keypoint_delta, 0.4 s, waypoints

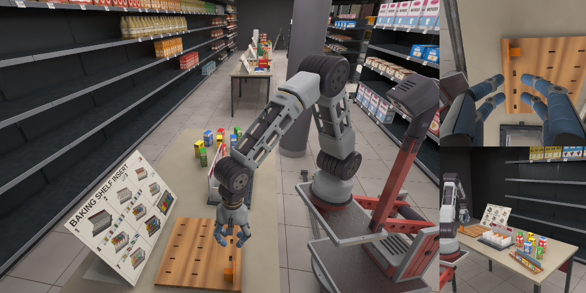R 17 610 485, -1 100 0, -99 -1 10, 27, tips 19 -22 147, 18 22 147, -18 22 146, -18 -22 147. Base. Camera 747, -2 49 87, 100 4 0

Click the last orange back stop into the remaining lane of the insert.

R500516445506500497497501498t500500500i500500500m500500500r500500500 B500500500
